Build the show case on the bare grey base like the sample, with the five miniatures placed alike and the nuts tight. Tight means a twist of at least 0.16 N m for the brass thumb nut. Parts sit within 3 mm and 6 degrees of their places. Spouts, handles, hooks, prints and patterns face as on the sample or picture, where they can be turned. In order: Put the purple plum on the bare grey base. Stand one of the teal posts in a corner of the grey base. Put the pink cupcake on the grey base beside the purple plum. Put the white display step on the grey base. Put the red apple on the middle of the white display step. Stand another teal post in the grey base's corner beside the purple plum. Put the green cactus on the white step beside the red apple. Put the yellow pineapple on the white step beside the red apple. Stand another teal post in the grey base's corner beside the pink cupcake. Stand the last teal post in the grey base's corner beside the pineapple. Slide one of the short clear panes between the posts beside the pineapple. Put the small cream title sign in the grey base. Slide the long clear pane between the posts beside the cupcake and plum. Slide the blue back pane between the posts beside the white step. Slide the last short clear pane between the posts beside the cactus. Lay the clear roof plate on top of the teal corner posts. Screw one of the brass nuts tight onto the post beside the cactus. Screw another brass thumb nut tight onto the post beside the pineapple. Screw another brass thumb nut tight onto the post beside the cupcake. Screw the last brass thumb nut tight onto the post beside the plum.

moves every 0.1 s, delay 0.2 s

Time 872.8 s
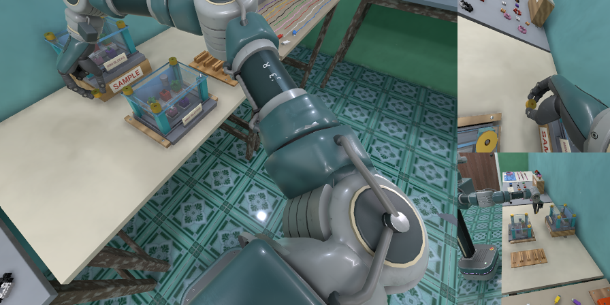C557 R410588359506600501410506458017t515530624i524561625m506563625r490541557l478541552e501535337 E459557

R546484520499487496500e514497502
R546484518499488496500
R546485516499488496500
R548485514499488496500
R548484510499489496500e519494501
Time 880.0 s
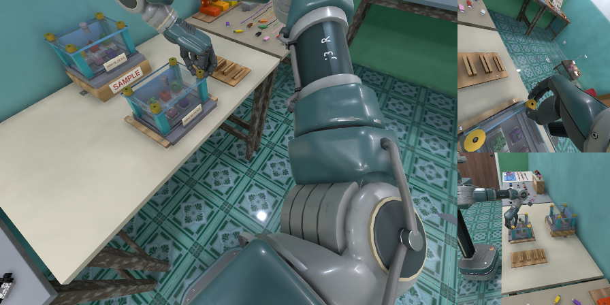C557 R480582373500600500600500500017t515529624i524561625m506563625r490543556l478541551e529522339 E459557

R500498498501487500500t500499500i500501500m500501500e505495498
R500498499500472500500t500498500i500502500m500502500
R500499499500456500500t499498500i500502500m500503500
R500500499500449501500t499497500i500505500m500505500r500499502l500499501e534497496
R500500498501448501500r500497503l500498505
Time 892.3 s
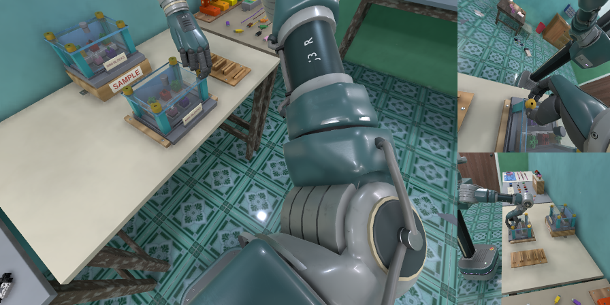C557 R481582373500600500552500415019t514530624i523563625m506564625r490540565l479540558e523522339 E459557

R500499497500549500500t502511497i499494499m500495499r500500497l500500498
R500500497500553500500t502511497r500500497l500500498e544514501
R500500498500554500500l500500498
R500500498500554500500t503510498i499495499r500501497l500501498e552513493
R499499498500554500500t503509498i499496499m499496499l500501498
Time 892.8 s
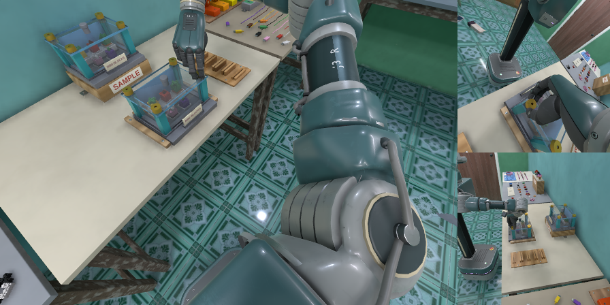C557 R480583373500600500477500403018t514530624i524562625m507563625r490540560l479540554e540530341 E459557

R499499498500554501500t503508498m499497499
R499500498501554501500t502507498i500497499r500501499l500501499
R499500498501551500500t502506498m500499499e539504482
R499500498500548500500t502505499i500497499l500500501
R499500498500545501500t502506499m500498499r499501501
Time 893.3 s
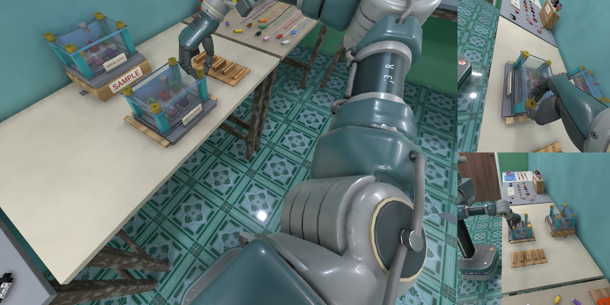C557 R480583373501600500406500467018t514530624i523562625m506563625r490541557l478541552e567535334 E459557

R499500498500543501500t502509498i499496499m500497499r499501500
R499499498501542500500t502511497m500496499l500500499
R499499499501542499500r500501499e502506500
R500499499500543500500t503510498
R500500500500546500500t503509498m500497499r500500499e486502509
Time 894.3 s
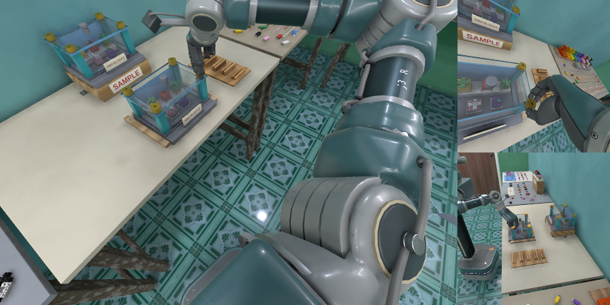C557 R480583373499600499482501598018t515529624i524562625m506563625r490543556l478541551e568535334 E459557

R500499499499554499500t502507498
R500499499499554499500t502510498i500496499m500497499e452489507
R500499499499548498500t502511498r500500499l500500499e459489503
R501498499500537498500
R501498498500523499500t503509498e482496500
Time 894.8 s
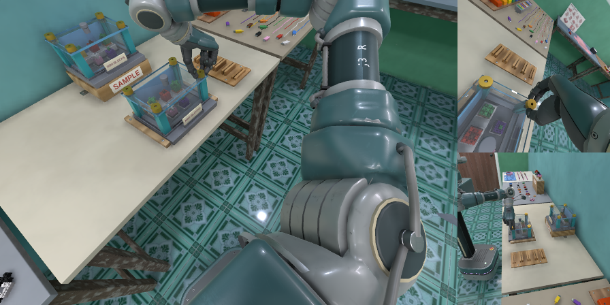C557 R480583373498600500573501569018t514529624i523562625m506563624r490543557l479541552e544525339 E459557

R501499498499510499500t503508498m500497499
Rt502506498i499497499m500498499
R500499499500500500500t501504499i499498499m500499500r500500501l501500501
Rt501504499r500499502
Rt501502500i500499500m500499500r500500501l500500501
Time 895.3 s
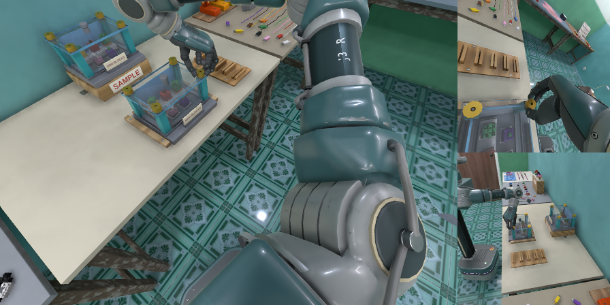C557 R481582373500600500593500537019t515529624i524562625m506563625r490543557l478541551e535523339 E459557

R501498499500498500500t500501500i501500500m500500499r500500499l500500499
R501497499500495500500t500499500i500501500m500501500
R500497499500491500500t500499500i500502500m500502500l500500499
R500498498501478500500t500499499i500503500m500503500
R500499498501462500500t500498500i500504500m500504500
R500499498500452500500t500497500e538502495
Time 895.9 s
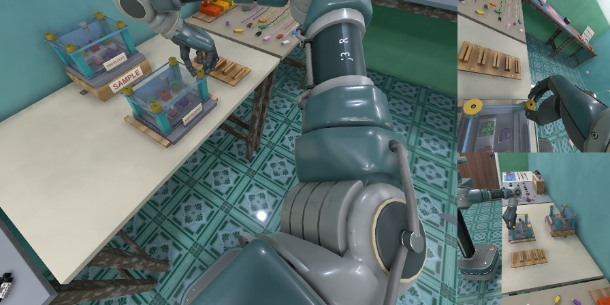C557 R481582373500600500590500544022t515526625i524563625m506564625r490542557l478541551e537522339 E459557

R500499499500449500500i500503500r500500501l500500501
R499499498501449500500t500499500m500501500r500500503l501498503
R499500498501449500500m500501501r500499503l501498505e547518489
R499500498500449500500r500498507l500499503
R500500498500449500500i500501500m500501500l500500502
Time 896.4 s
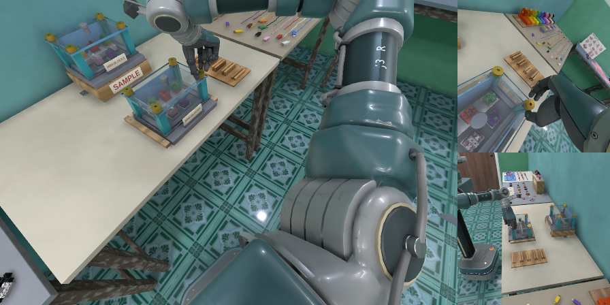C557 R480582373500600500527500596029t515524625i524568625m506568625r490542558l478541552e556526336 E459557

R500499499500450501500r500499505l500501503
R500499499500452501500e527517488
R500500499500454501500l500500502
R500500499500456501500l500500501
R500500499500457500500
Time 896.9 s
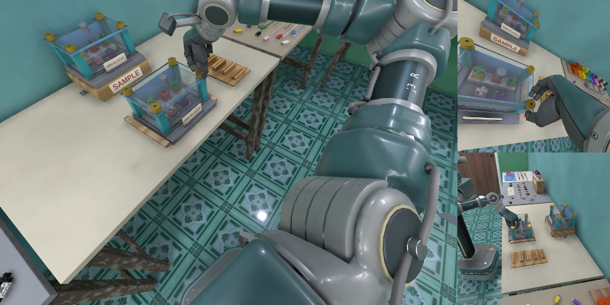C557 R480582373501600500438501579030t515524625i524569625m506569625r490540565l478540558e575536330 E459557

R500499499500456500500l501500501
R500499499500455500500l501499501e486508510
R500499499501453500500
R500500498500451500500
R500498498500449501500
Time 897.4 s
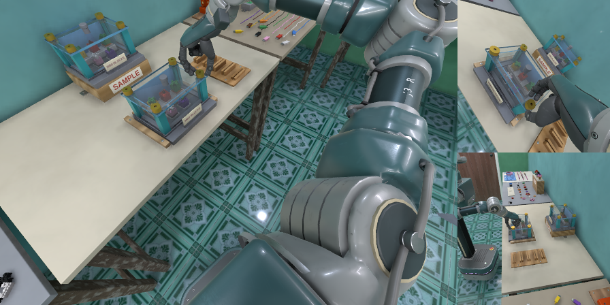C557 R480582373501600500400501509030t515524625i524569625m506569625r490540566l479540559e574540331 E459557

R500499499500448500500
R500499499501448500500e452495516
R500500498500448500500
R501499498500449499500e450492509
R501500499501449499500
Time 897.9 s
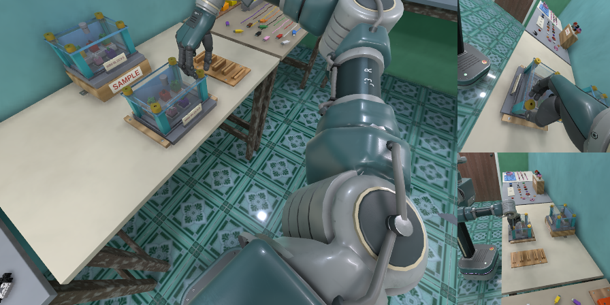C557 R480582373500600500434500425030t515524625i524569625m506569625r490540566l479539559e554539340 E459557

R500499499501454499500e458485501
R500501498501461499500e464473497
R500499499501466499500e467466492
R501499499501468500500e471470491
R501500500501468500500e476478492
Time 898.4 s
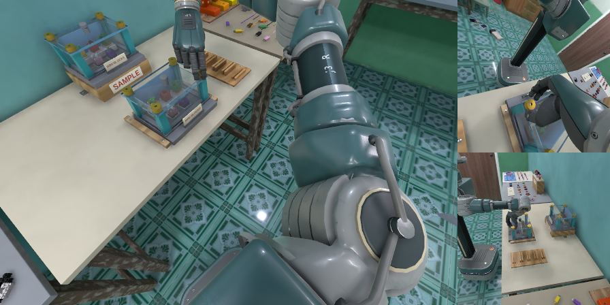C557 R480582372499600500515500401030t515524625i524569625m506569625r490540566l479539559e532532342 E459557

R501501499500473500500
R500502499500482499500e490496497
R500502499500491500500
R500500498500496500500
hold
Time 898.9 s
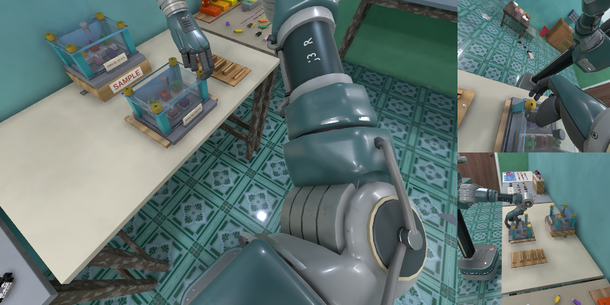C557 R481583373500600500561500421030t515524625i524569625m506569625r490540566l479539559e522521339 E459557

hold
hold
hold
R500499499501502500500t500506500i500496500m500496500
R500499499501503500500
R500499499500504500500t500506500i500496500m500496500
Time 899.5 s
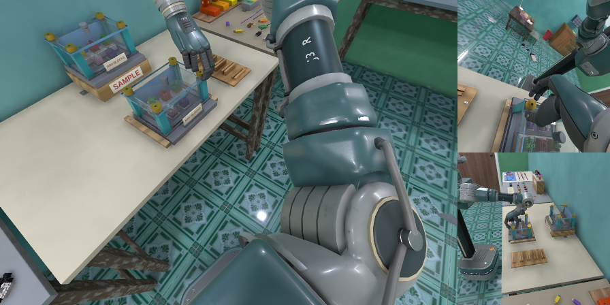C557 R481583373500600500564500423030t515524625i524569625m506569625r490540566l479539559e522521338 E459557

R500499499500504500500t501502499i499500500m500501500
R500499498500508500500t501506498i499499499m500499499r500501499l500500499
R500498498500513500500t501510497i499497499m500497499r500500497l500500497
R501498498500521500500t501512497i499496499m500495499l501500497e509513506
R501499498500530500500i500496499r500500497e517519508
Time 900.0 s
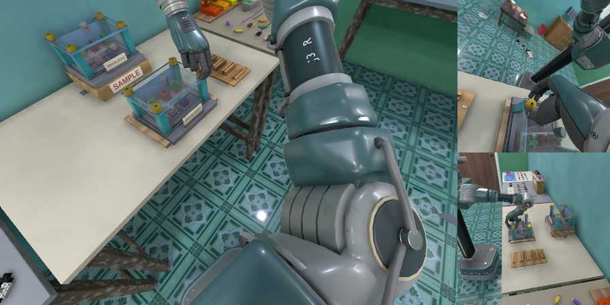C557 R481583373500600500555500416021t515529624i523565625m506565624r490540565l479539559e523522339 E459557

R501499498500541500500t502511497i500495499m500495498r500500497l501501498
R500499498500549500500r500500497l500500498e535516504
R500499497500553500500t503511497r500500497l500500498
R500499498500555500500i499496499r500500497l500500498e551514497
R499499498501555500500l500501498
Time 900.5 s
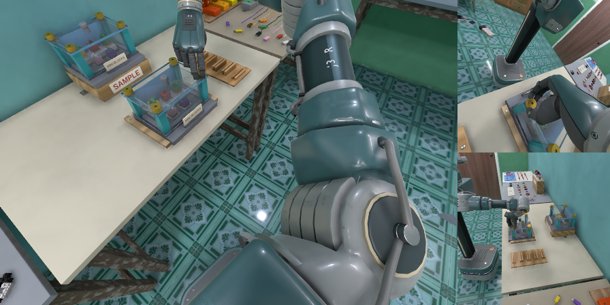C557 R481583373500600500487500401018t514531624i524564625m507564624r491540560l479539555e534529341 E459557

R499499498501554501500
R499499498500554501500m499495499r499501498l500501499
R499499498500554501500
R498499498500551501500
R498499499500549501500i499495499r500502499l500501499
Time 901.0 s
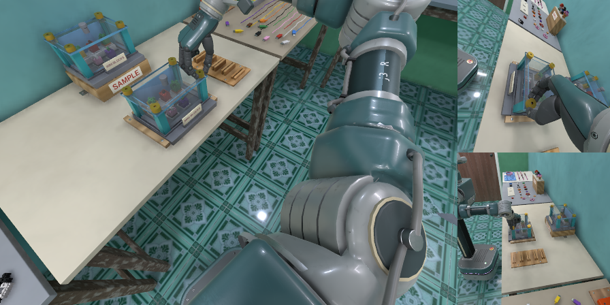C557 R480583373501600500409501458018t515531624i524564625m506564625r490540557l479541552e562534336 E459557

R498499499500546500500
R499499498500543500500
R499499498500542500500
R500499499500543500500e501504500
R500499499500544500500e494506505
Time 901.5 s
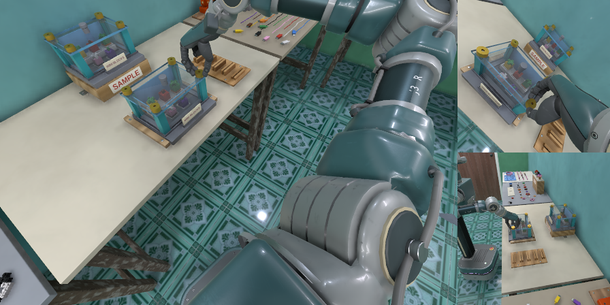C557 R480583373500600500409500542018t514531624i524563625m506563625r490542556l478542551e576537329 E459557

R501499500500547500500
R500499500500551499500e477492513
R500499500500554499500
R500499500500555500500t502510497
R501499500500555500500i499496499e454479514
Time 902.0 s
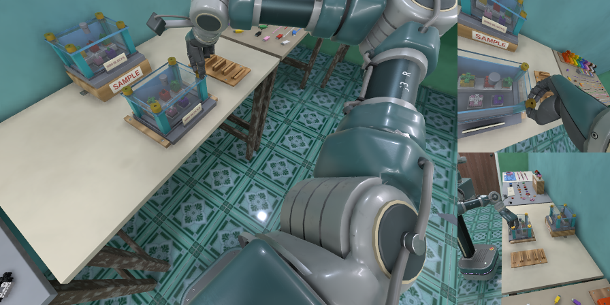C557 R480583373500600500473500596018t515531624i524564625m506563625r490542556l478542551e571536332 E459557

R501499500499555499500
R501498499499555499500m500497499e451485509
R501499498499554499500e453485505
R501499498499547499500e460481500
R501498498499537499500e469484498
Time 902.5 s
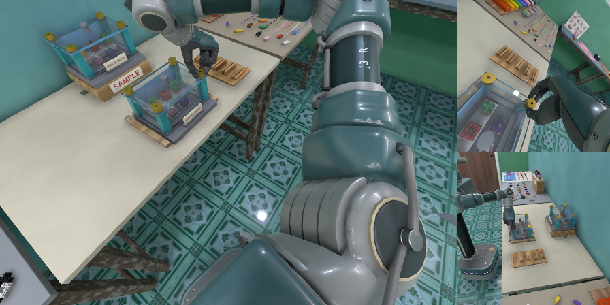C557 R480583373499600500567500574018t515530624i523564625m506563625r490542556l478542551e548527339 E459557

R501498498500524500500
R501498499500510500500
Rt501511497i499495498m500496498
hold
Ri499496499
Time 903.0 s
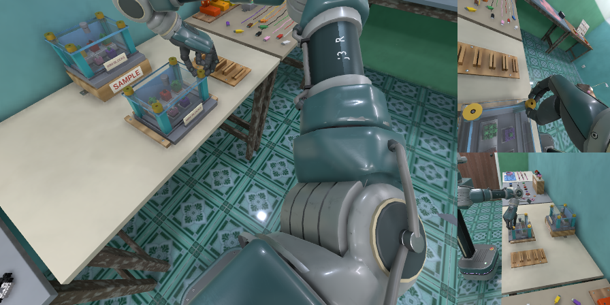C557 R481583373500600500594500535018t515530624i523563625m506563625r490542556l478542551e535522339 E459557

R500498499500499500500t501506499i500498500m500499500
R500497499500497500500t501500500i500500501m500501500
R501497499500494500500t500499500i500501500m500501500
R501496499500491500500t500499500i500502500m500502500
R500497499500478500500t500499499i500503499m500503500
R500499499501462500500t500498499i500503500m500504500e528498496
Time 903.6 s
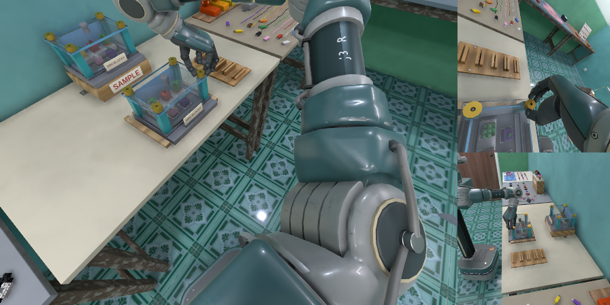C557 R481582373500600500592500540021t515527625i523564625m506564625r490542556l478542551e535522339 E459557

R500500498501452501500
R499499498500449501500t500499500m500501500
R499499498500448500500t500499500i500501500m500501500r500500503l501498502e546514492
R499500498501448500500i500501500r500499504l501497503
R499500498501449500500i500501500r500497504l500498505
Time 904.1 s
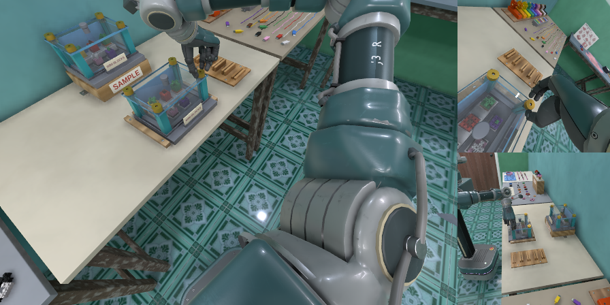C557 R480582374500600499538501592027t515525624i523567625m506568625r490542556l478542551e551523337 E459557

R500499499501449500500t500499501r500499505e542523487
R500499499500450500500m501501501r500499504l500499503
R500499498500451501500i500501500r500501503l501500502
R500500499500453501500r500500502l501500502
R500500499500456501500r500500502
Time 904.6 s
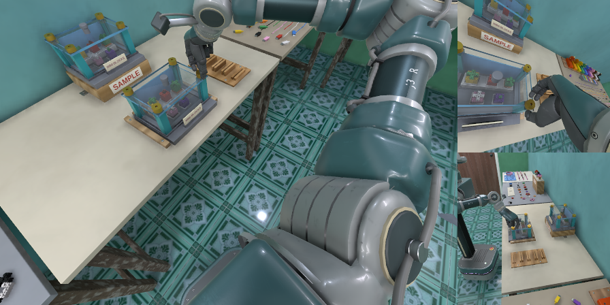C557 R480582373501600500447501585030t515524625i523568625m506569625r490540563l478538557e572533331 E459557

R500499499500457500500l500500501
R500499499500456500500l500500501
R500499499500455500500e487506509
R500499499500453500500
R500500498500450500500
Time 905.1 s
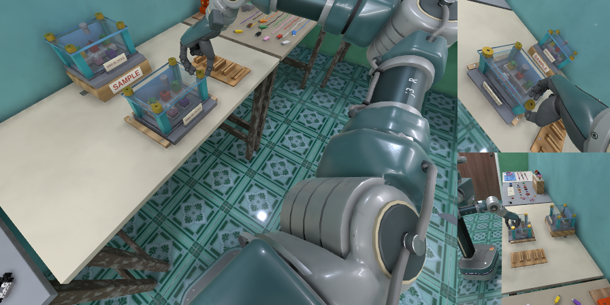C557 R480582373501600500402501518030t515524625i523569625m507569626r490540566l479539559e576539330 E459557

R500499498500448501500
R500499498500448501500
R500499498501448500500e452495516
R500500498501448500500
R500499499501448499500e447491510
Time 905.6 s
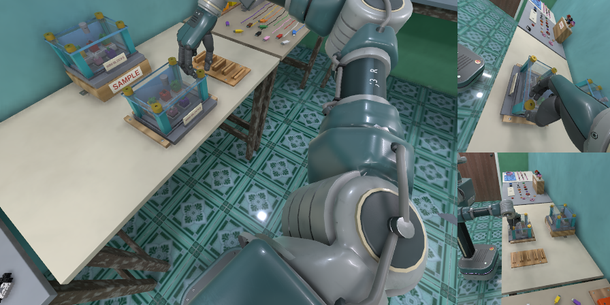C557 R480582373500600500427499432030t515524625i523569625m507569626r490540566l479539559e559539338 E459557

R501500499501449499500
R500499499501455499500e458487502
R501501499500462499500e463475497
R501499499501467499500e467467493
R501499499501468499500e471472491
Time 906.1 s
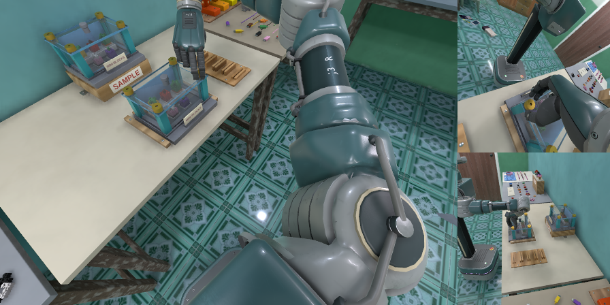C557 R480582373499600500508500400030t515524625i523569625m507569626r490540566l479539559e535535342 E459557

R501500499500468500500e475479492
R500501499500472500500
R500501499501481500500
R501501498500490500500
R501501498500496500500
